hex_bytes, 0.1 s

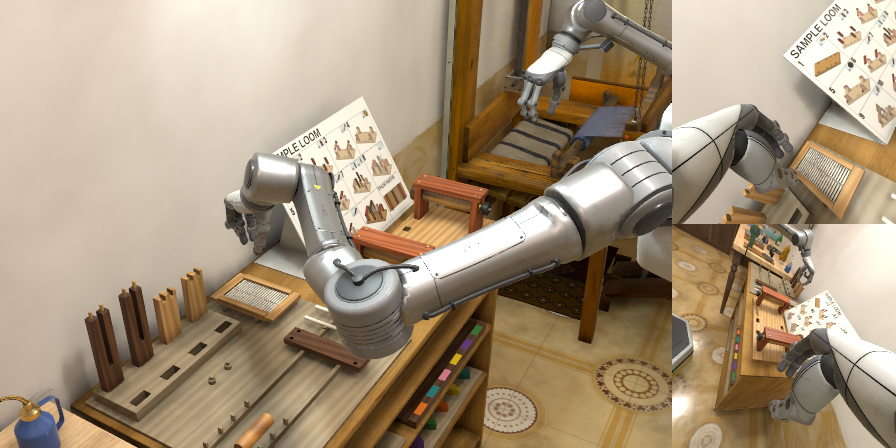R 469 674 1648, 0 100 0, -88 0 -48, 43, tips 14 21 134, 25 80 136, 7 80 135, -11 43 71. L -176 745 1211, -6 100 7, 52 9 -85, 24, tips 15 -31 135, 26 -71 135, 7 -71 135, -11 -44 72. Base. Camera 1678, -1 51 86, 100 2 0

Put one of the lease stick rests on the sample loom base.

8008008008008008009558008008008008008008008008008008008007227A88008127F2700C5F800800800800800800800800800800800800800800800
